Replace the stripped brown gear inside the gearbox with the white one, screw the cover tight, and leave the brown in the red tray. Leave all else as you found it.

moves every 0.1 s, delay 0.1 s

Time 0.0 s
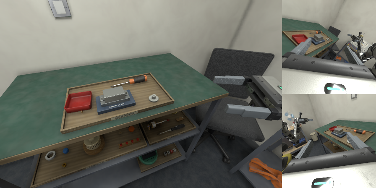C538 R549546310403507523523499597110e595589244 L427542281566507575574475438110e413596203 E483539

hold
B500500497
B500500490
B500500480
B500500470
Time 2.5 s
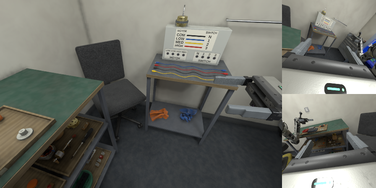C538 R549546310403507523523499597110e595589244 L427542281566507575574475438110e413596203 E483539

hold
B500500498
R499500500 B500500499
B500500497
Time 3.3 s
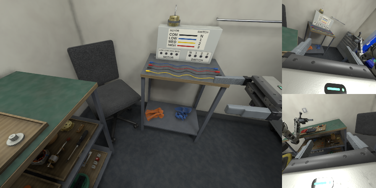C538 R549546310403507523523499597110e595589244 L427542281566507575574475438110e413596203 E483539

B500500489
B500500488
B500500487
B500500486
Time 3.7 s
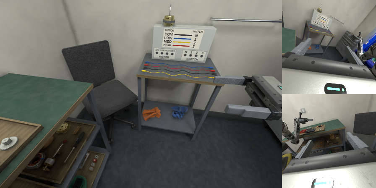C538 R549546310403507523523499597110e595589244 L427542281566507575574475438110e413596203 E483539

B500500485
B500500484
B500500483
B500500483
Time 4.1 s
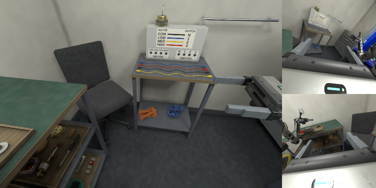C538 R549546310403507523523499597110e595589244 L427542281566507575574475438110e413596202 E483539

B500500483
B500500482
B500500482
B500500482
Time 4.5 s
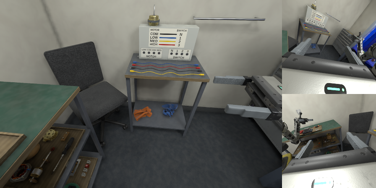C538 R549546310403507523523499597110e595589244 L427542281566507575574475438110e413596202 E483539

B500500482
B500500482
B500500483
B500500484
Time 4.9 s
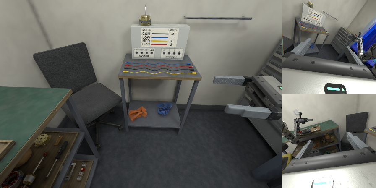C538 R549546310403507523523499597110e595589244 L427542281566507575574475438110e413596203 E483539

B500500484
B500500485
B500500485
B500500487
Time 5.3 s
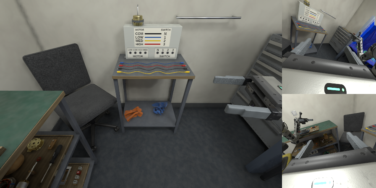C538 R549546310403507523523499597110e595589244 L427542281566507575574475438110e413596203 E483539

B500500488
B500500489
B500500490
B500500492
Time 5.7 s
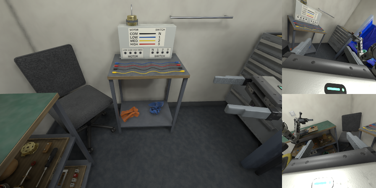C538 R549546310403507523523499597110e595589244 L427542281566507575574475438110e413596203 E483539

B500500493
B500500494
B500500496
hold
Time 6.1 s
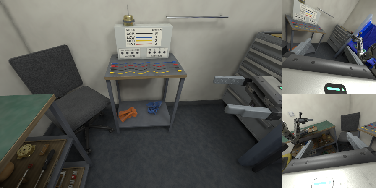C538 R549546310403507523523499597110e595589244 L427542281566507575574475438110e413596203 E483539

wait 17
B500500501
B501500505
B503500512
B505500521
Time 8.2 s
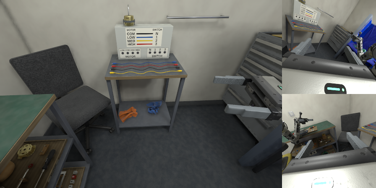C538 R549546310403507523523499597110e595589243 L427542281566507575574475438110e413596203 E483539

B507500530
B509500537
R499500501 B510501544
L499500500 B512501551
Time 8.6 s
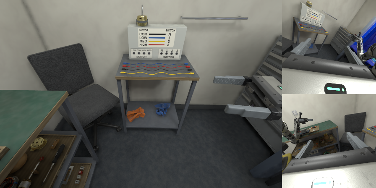C538 R549546310403507523523499597110e595589244 L427542281565507575574475438110e413596203 E483539

L499500499 B513501558
B515500563
B516501568
B517501573
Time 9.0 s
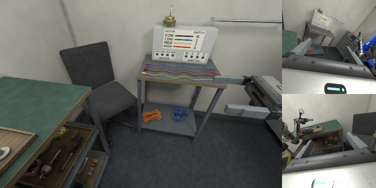C538 R549546310403507523523499597110e595589244 L427542281565507575574475438110e413596203 E483539

R499500500 B518501577
B519501580
L500500500 B519502583
B519502584
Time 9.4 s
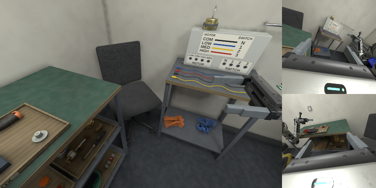C538 R549546310403507522522499597110e595589244 L427542281565507575574475438110e413596203 E483539

B519502585
B520501585
B520501584
B519501582
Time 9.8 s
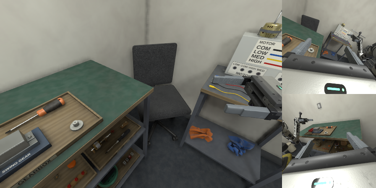C538 R549546310403507522522499597110e596589240 L427542281565507575574475438110e413596204 E483539

B518502579
B518502576
B517501572
B516501568
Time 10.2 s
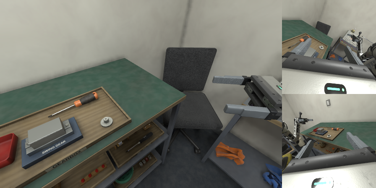C538 R549546310403507522522499597110e596589241 L427542281565507575574475438110e413596204 E483539

B514501563
B513501557
B511500550
R501500499 B510500542
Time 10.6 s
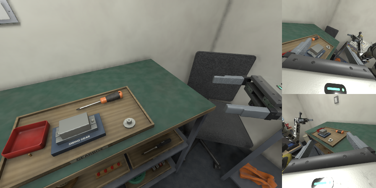C538 R549546310403507522522499597110e596589242 L427542281566507575574475438110e413596204 E483539

B508500535
L501500501 B507500528
B505500520
R501500500 B503500512
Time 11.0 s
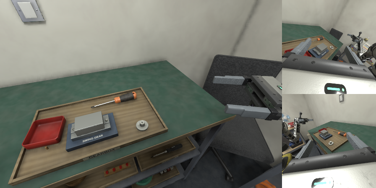C538 R549546310403507523522499597110e595589243 L427542281566507575574475438110e413596203 E483539

hold
hold
hold
hold
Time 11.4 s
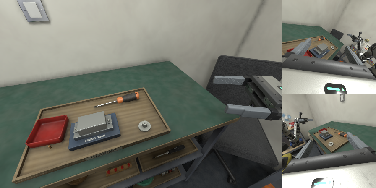C538 R549546310403507523523499597110e595589244 L427542281566507575574475438110e413596203 E483539

hold
E512504
E537513
E564522
E577527
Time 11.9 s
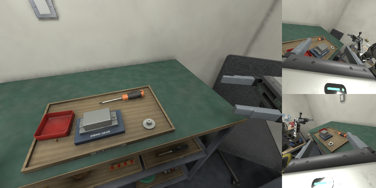C540 R555545306405507530530499595110e596589236 L432541287571507570569475432110e411596210 E487541

E568523
hold
hold
hold
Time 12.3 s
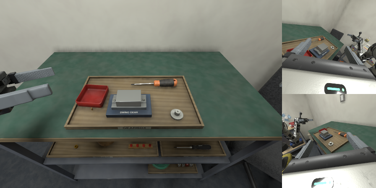C545 R574543290416507554554499584110e595587212 L449539303587507549549475416110e410594235 E502546

hold
hold
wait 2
R492497509496500501460 L510506508500502504460
R482493519492499502460 L522513516500504509460
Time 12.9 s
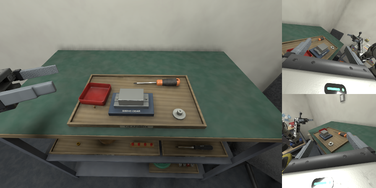C545 R573542290417508555555501583110e596586212 L452540305588509547547476415092e409593237 E503546

R474489529488498502460 L532519524500507514468
R469486533484499503480 L538522529500508517500
R468486535480500504500 L542524532500509518500e491485546
R469487534477501504500 L543526532500509518500e500485551
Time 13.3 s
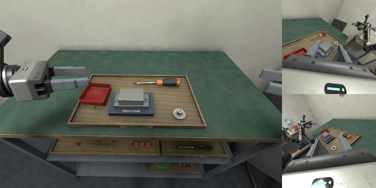C545 R563538301415515551553519583060e605580218 L465548315589526538543485411060e405590247 E503546

R472489531473502503500 L542526532500510519500e508484553
R475491526470503503500 L540525531500510518500
R481494520473504503500 L534520526500508515500
R487496515476505502500 L528516521500507512500
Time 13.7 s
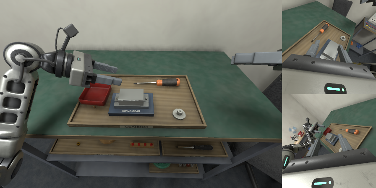C545 R551534314415530544553551567060e622557231 L483558328584548525532494405060e408583268 E503546

R491496512478505502500e504477525 L524514518500506510500
R490496512477505502500e492503538 L525515519500507510500
R486496514473504502500e483515552 L529518523499509512500
R483494516469505502500e479507557 L533519526499510513500
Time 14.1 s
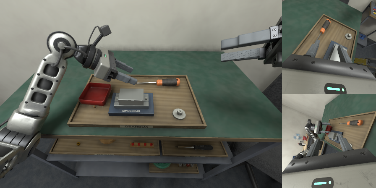C545 R546532320417543535555574538060e622549249 L495566338576563515520499402060e418576285 E503546

R482494517467505502500 L535520527499510514500
R483493515468505502500 L534520527500510514500
R487494512474504502500 L528516522500508511500
R491496508482503502500 L519511515500506507500
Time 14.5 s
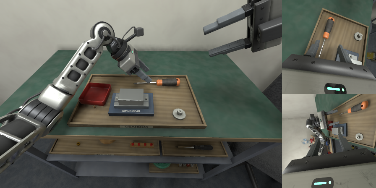C545 R539530326418553520554584502060e615547265 L508573347565576505507500400060e430568295 E503546

R495498504491502501500 L509505508500503504500
R498499501497501500500 L503502503
R500499500
L501500500
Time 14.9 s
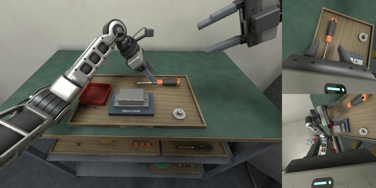C545 R537529327417554516553584490060e612545271 L512575350561579502503500400060e436563299 E503546

hold
hold
hold
L507508501500502500500
L513516502500505500500
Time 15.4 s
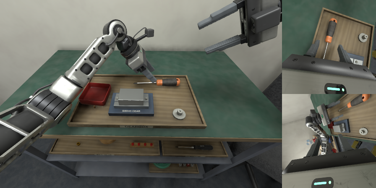C545 R537529327417554516553584490060e612545271 L513576351561579502503500400060e437563299 E503546

L516520502
L515518502500503500500
L513516500
L510513500
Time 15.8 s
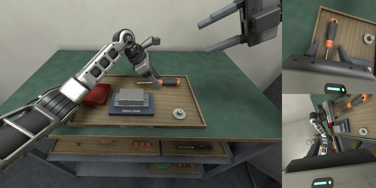C545 R537529327417554516553584490060e612545271 L519584351561579498497500400060e442564299 E503546

L506508500
hold
L500500500
hold
L499500500500500500460
L500500500500500500460
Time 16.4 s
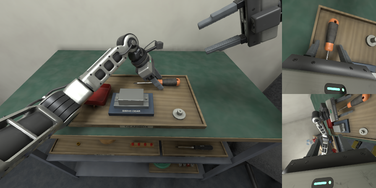C545 R537529327417554516553584490060e612545271 L521586351561579498498500400060e443564299 E503546

L500500500500500500460
L500500500500500500469
hold
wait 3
L500487500e503497501
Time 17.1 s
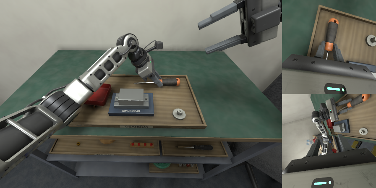C545 R537529327417554516553584490060e612545271 L521586351561579498497500400026e443564299 E503546

L500473499500500499500
L499459495500501496500
L495454490499502492500
L490452481498505485500
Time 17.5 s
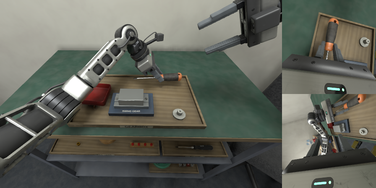C545 R537529327417554516553584490060e612545271 L520576350563577498497500400026e443562300 E503546

L487454472498508478500
L485457468498508475500e484523485
L485460469497508476500e490523485
L488469476498507481500
